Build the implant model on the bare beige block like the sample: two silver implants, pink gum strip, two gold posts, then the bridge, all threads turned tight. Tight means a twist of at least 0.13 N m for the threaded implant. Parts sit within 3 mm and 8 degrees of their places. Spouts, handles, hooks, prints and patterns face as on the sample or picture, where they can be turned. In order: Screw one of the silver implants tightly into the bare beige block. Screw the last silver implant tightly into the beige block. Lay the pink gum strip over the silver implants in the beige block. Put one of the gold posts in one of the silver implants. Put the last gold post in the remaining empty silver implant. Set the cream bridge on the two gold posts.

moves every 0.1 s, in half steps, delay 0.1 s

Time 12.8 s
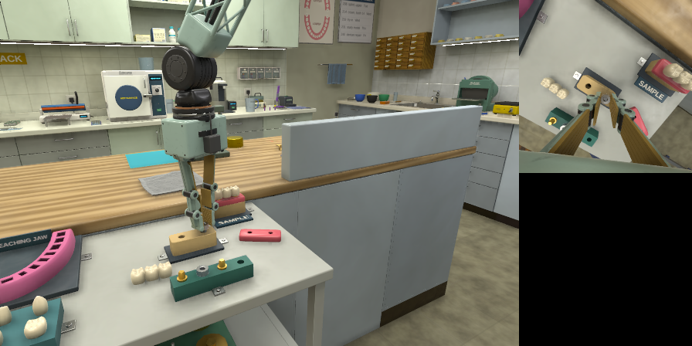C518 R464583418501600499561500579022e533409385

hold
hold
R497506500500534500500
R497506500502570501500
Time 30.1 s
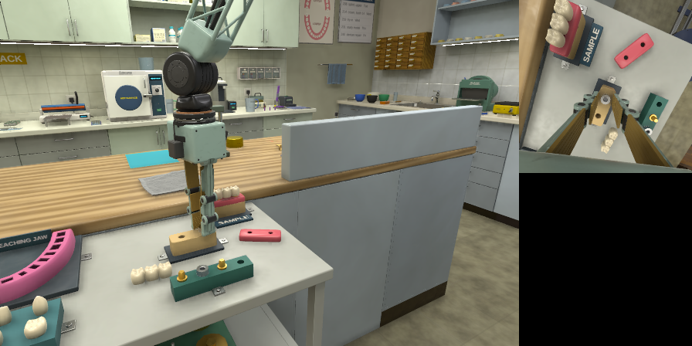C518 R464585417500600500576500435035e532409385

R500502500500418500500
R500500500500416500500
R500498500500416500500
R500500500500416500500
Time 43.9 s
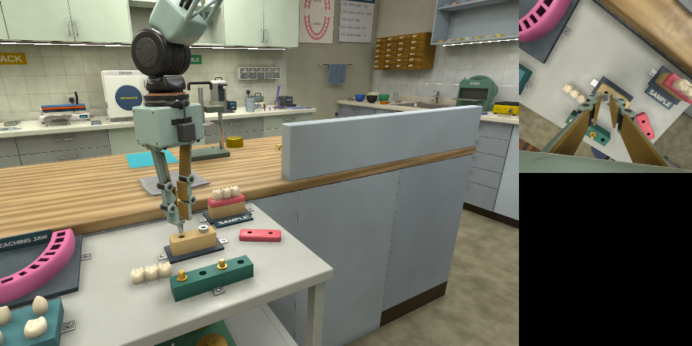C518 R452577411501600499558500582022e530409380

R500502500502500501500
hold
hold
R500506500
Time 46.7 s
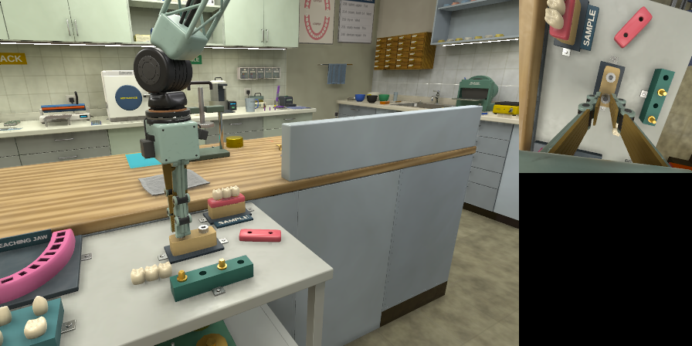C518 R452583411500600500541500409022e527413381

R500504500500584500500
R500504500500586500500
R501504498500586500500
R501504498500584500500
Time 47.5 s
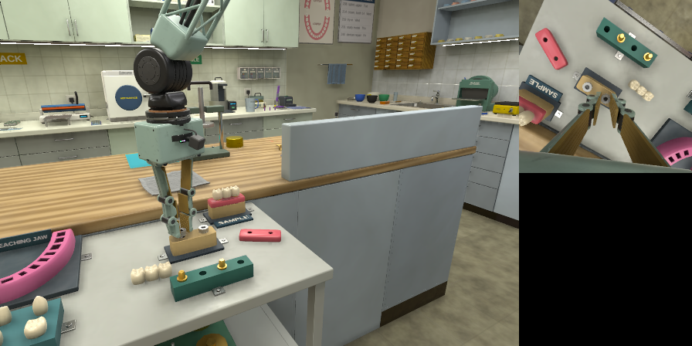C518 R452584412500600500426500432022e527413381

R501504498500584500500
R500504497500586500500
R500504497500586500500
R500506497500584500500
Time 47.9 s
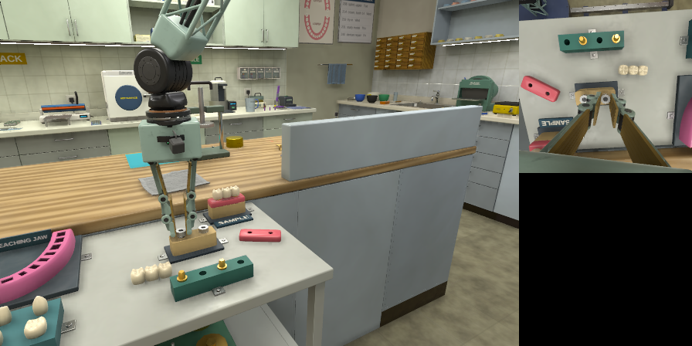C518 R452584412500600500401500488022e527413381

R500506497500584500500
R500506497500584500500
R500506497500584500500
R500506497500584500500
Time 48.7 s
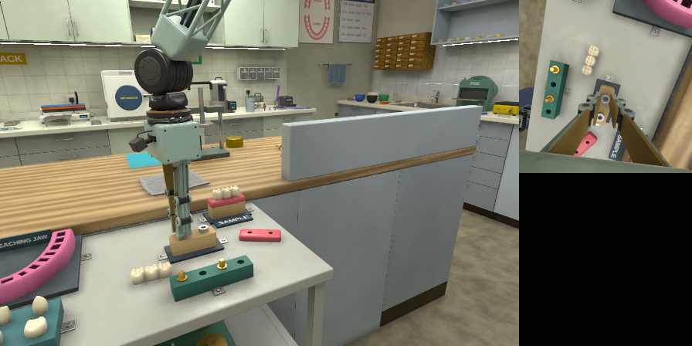C518 R453584412500600500457500590022e527413381

R498506499500584500500
R497506497500584500500
R498506499500566500500
R498506499500532500500
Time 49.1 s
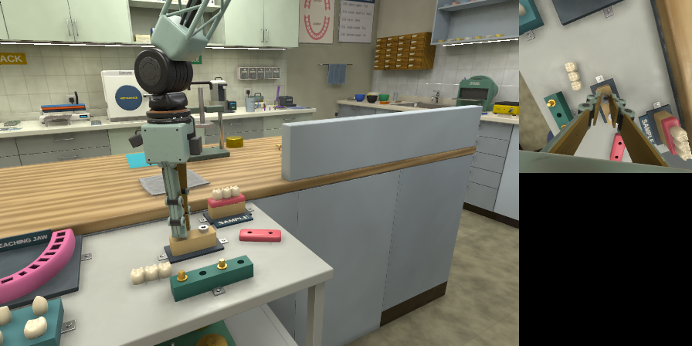C518 R453584411500600500513500599022e527413381

R498504499500508500500
hold
hold
R498504499500500500513
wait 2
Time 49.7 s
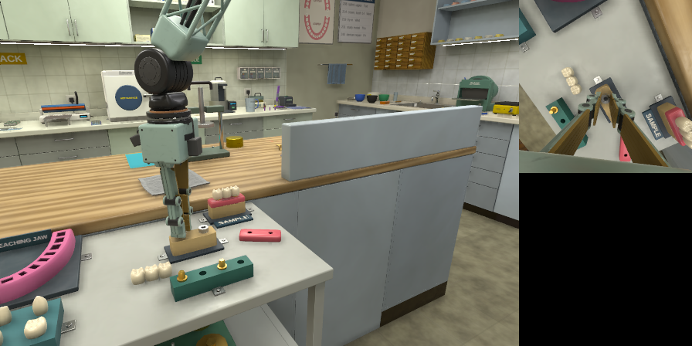C518 R453584411500600500516500599022e527413381

hold
R500502500
hold
R500500500500482500500
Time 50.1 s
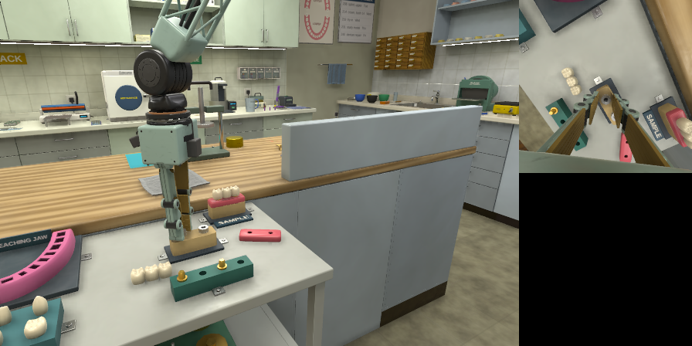C518 R452585411500600500516500599035e526413381

R500500500500450500500
R500500500500426500500
R500500500500416500500
R500500500500416500500
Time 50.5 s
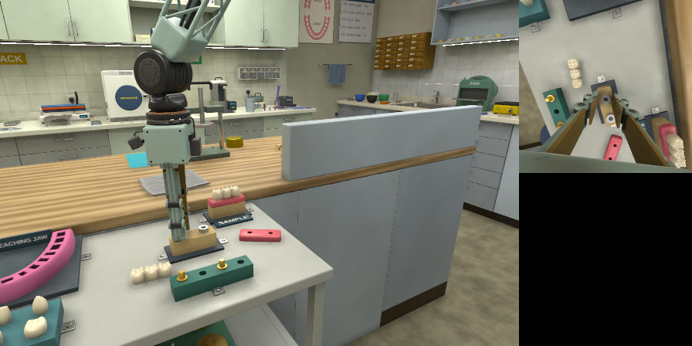C518 R452585411500600500477500597035e526413381

R500500500500418500500
R500500500500418500500
R500500500500416500500
R500500500500416500500
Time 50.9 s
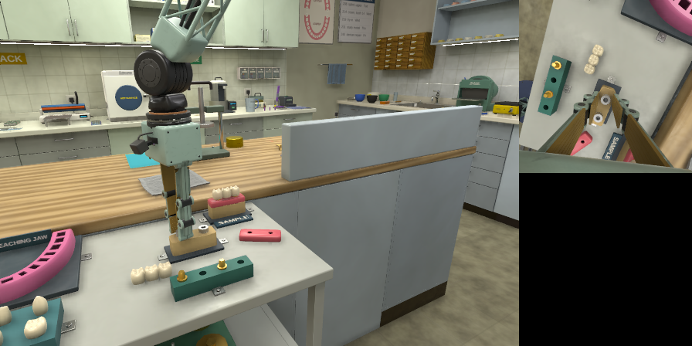C518 R452584411500600500424500565035e526413381

R500500500500416500500
R500500500500418500500
R500500500500418500500
R500500500500416500500
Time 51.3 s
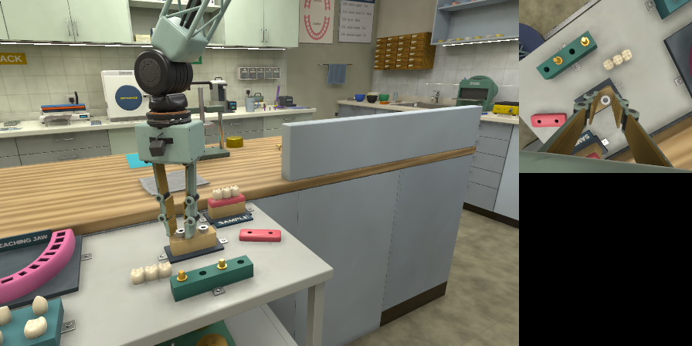C518 R452584411500600500400500509035e526413381

R500500500500416500500
R500500500500418500500
R500500500500418500500
R500500500500418500500
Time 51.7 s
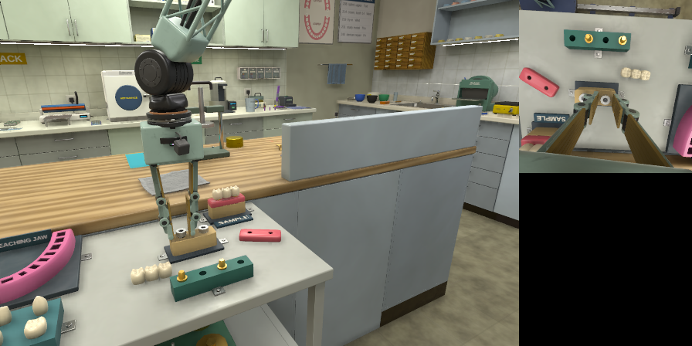C518 R452585411500600500414500449035e526413381

R500500500500416500500
R500500500500416500500
R500500500500418500500
R500500500500418500500
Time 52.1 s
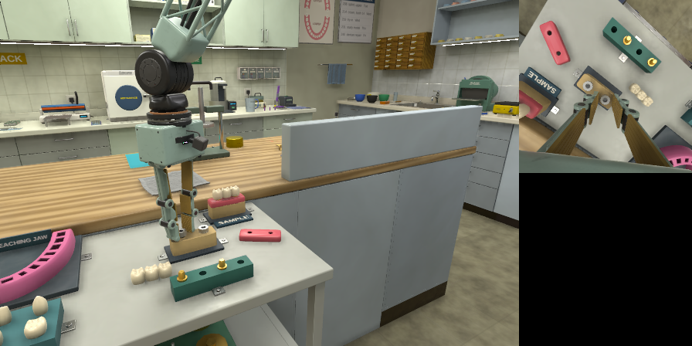C518 R452584411500600500460500408035e527413381

R500500500500416500500
R500500500500416500500
R500500500500418500500
R500500500500418500500
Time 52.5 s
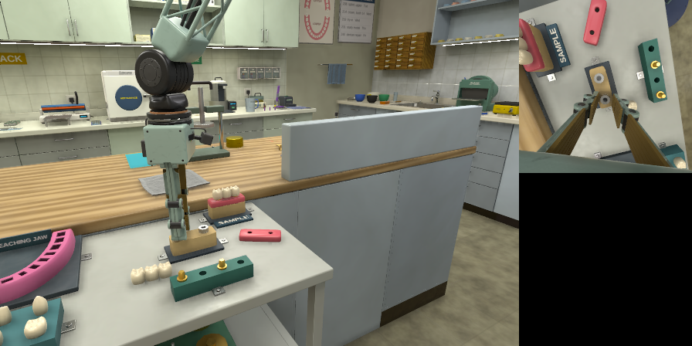C518 R452584411500600500521500402035e526413381

R500500500500416500500
R500500500500416500500
R500500500500418500500
R500500500502418501500
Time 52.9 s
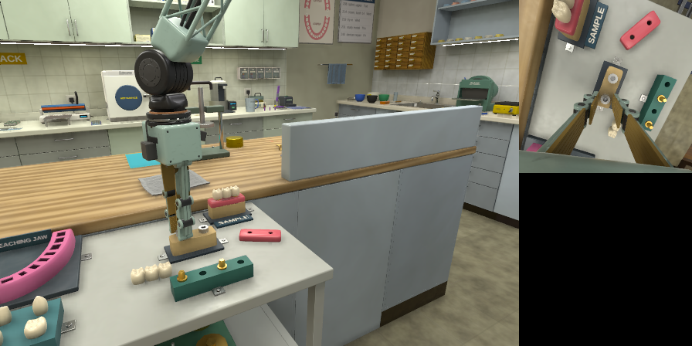C518 R452584411500600499574500433035e526413381

R500500500502416501500
R500500500500416500500
R500500500500418500500
R500500500500418500500
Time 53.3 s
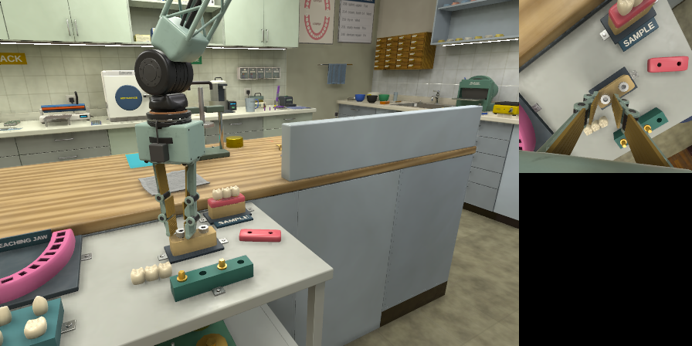C518 R452584411500600500599500489035e526413381

R500500500500418500500
R500500500500418500500
R500500500500416500500
R500500500500416500500
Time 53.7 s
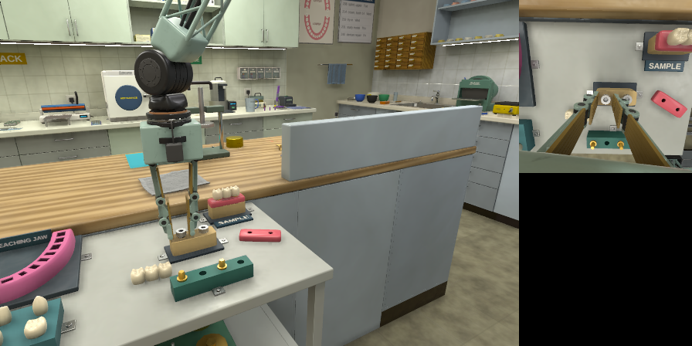C518 R452584411500600500587500548035e526413381

R500500500500422500500
R500500500500452500500
hold
hold
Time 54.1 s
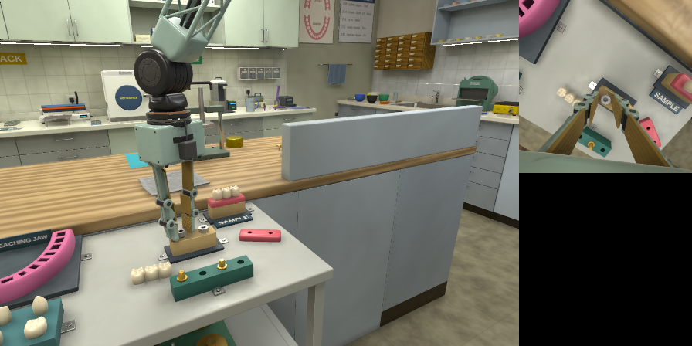C518 R452584411500600500557500582035e526413381

R500500500500500500500
hold
hold
R500502500500502500465
hold
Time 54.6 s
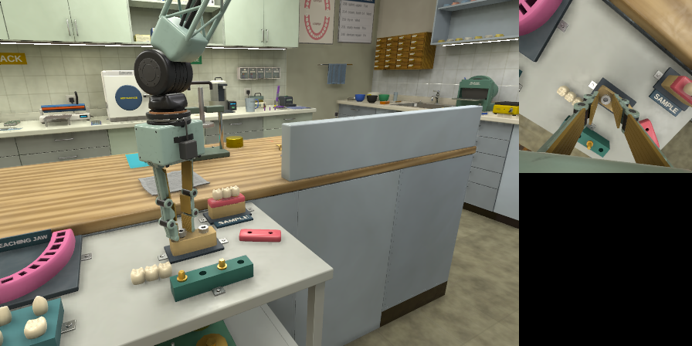C518 R452584411500600500557500582035e526413381

R500500500500500500500
hold
hold
hold
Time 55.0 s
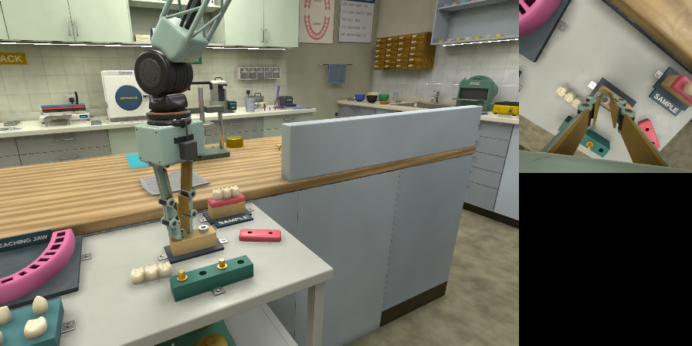C518 R452585412500600500557500582023e526413381

hold
hold
R501498498500506500500
R501500498500534500500
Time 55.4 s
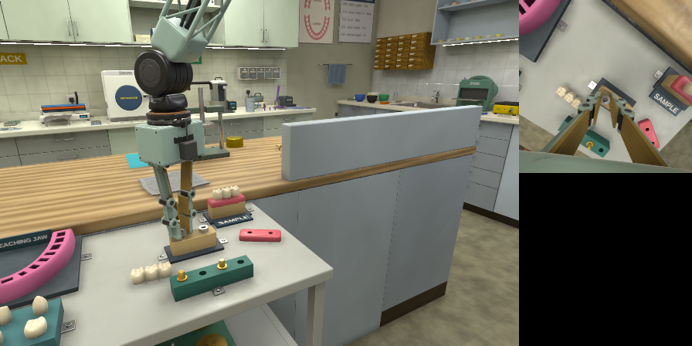C518 R452585412500600500558500582022e526413381

R501500498500566500500
R501500498500582500500
R501500498500584500500
R501500498500584500500
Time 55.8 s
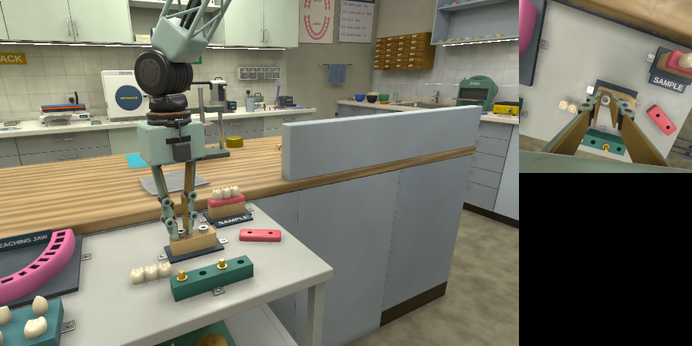C518 R452585412500600500589500546022e526413381

R501500498500584500500
R501500498500584500500
R501500498500584500500
R501500498500584500500
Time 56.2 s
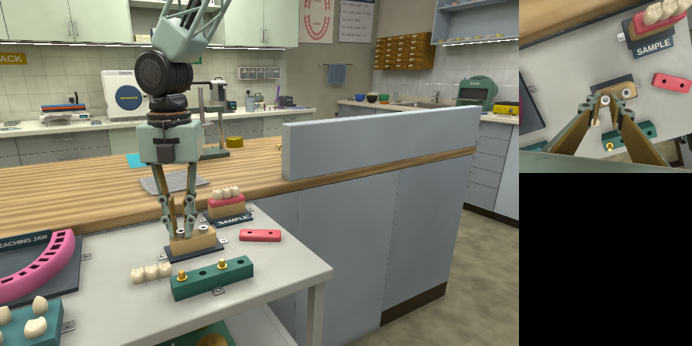C518 R452585412500600500599500486022e526413381

R501500498500584500500
R501500498500584500500
R501500498500584500500
R501500498500584500500
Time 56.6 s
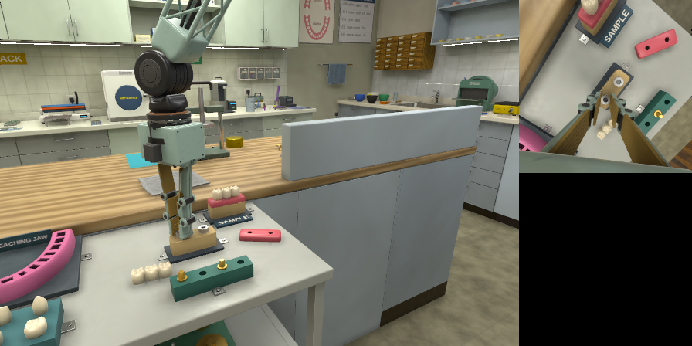C518 R452585412500600500572500431022e526413381

R501500498500586500500
R501500498500586500500
R501500498500584500500
R501500498500584500500
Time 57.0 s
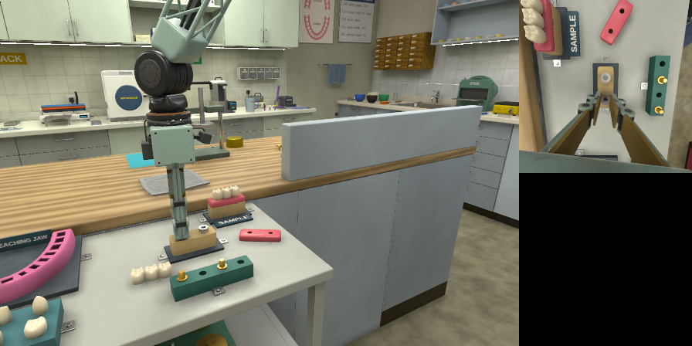C518 R452585412500600500518500402022e526413381

R501500498500584500500
R501500498500584500500
R501500498500584500500
R501500498500586500500
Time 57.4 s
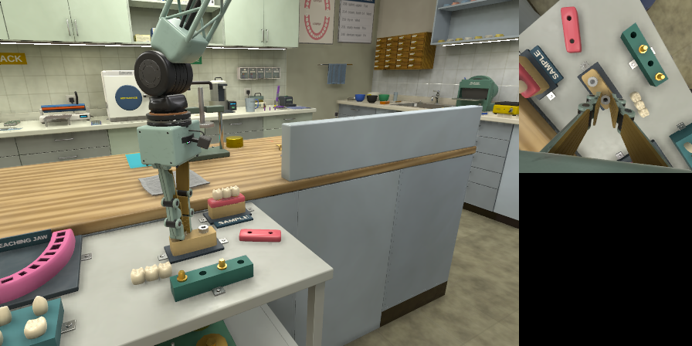C518 R452585412500600500458500409022e526414381

R501500498500584500500
R501500498500584500500
R501500498500584500500
R501500498500586500500
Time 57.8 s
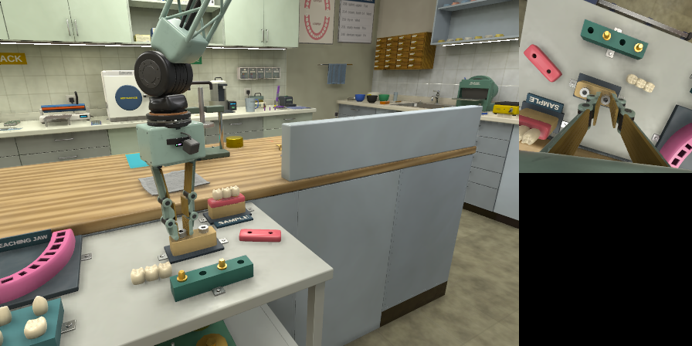C518 R452585412500600500413500451022e526414381

R501500498500584500500
R501500498500584500500
R501500498500584500500
R501500498500586500500
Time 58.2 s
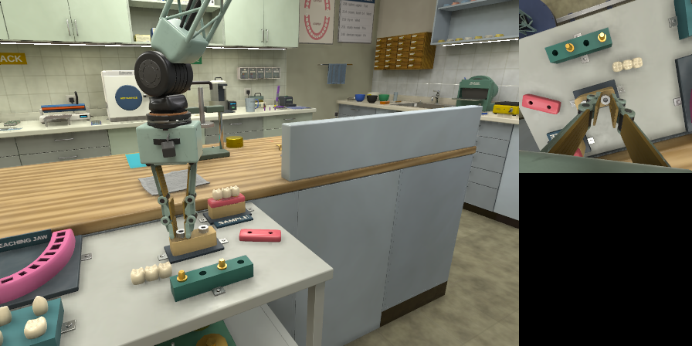C518 R452585412500600500401500511022e526414381

R501500498500586500500
R501500498500584500500
R501500498500584500500
R501500498500584500500
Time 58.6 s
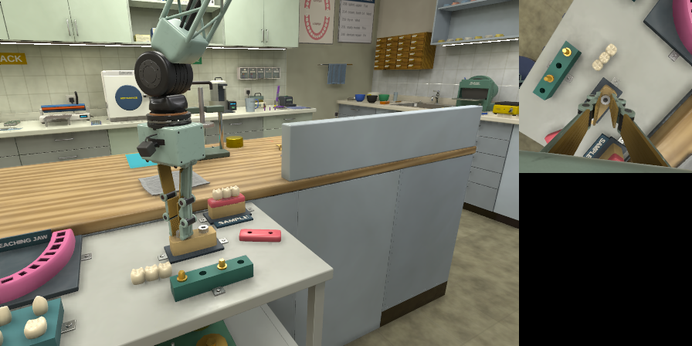C518 R452585412500600500426500567022e526414381

R501500498500584500500
R501500498500584500500
R501500498500584500500
R501500498500586500500
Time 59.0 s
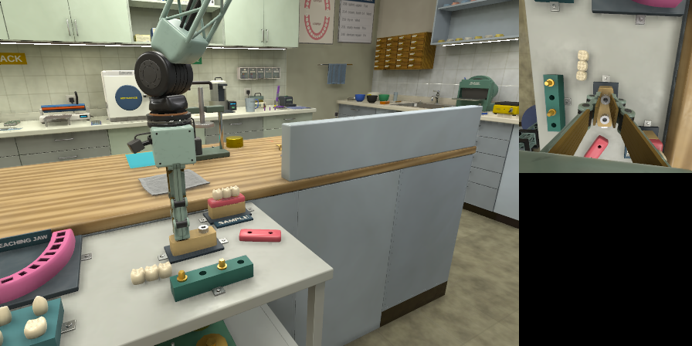C518 R452585412500600500479500598022e526414381

R501500498500566500500
R501500498500532500500
hold
R501500498500502500500
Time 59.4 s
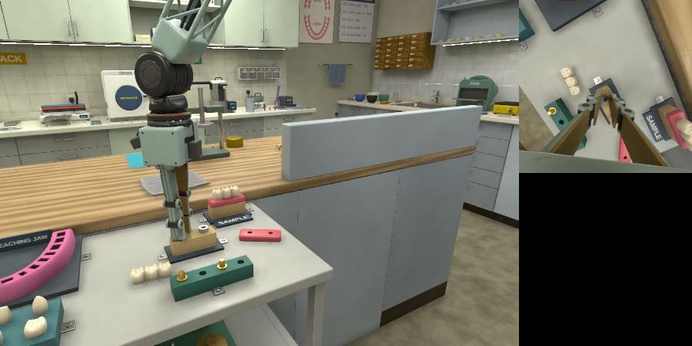C518 R452585412500600500516500599022e526414381

hold
hold
R501500498500500500513
hold
hold
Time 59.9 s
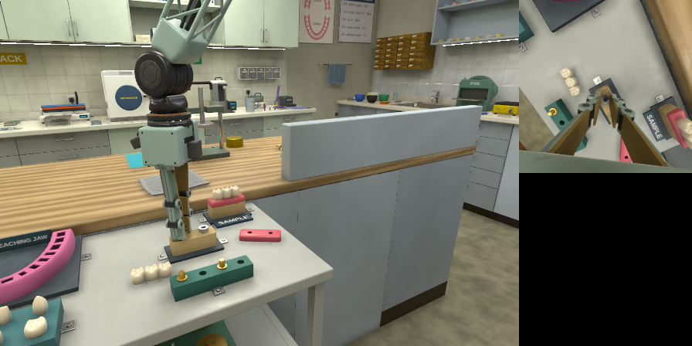C518 R452585412500600500517500599022e526414381

R500500500
hold
hold
R500500500500482500500
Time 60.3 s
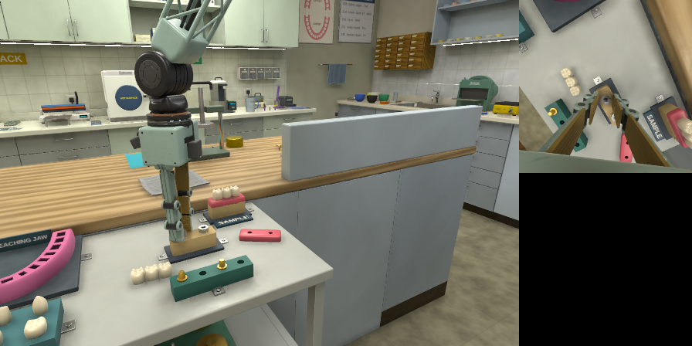C518 R452585411500600500517500599035e526414381

R500500500500448500500
R500500500500424500500
R500500500500418500500
R500500500500418500500
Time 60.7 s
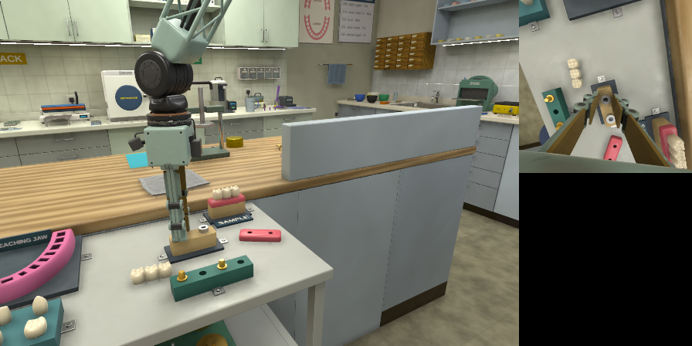C518 R452585411500600500477500597035e526414381

R500500500500416500500
R500500500500416500500
R500500500500416500500
R500500500500416500500
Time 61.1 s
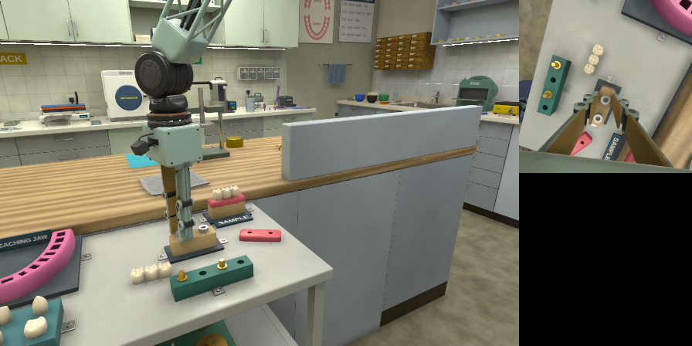C518 R452585411500600500424500565035e526414381

R500500500500418500500
R500500500500418500500
R500500500500418500500
R500500500500416500500
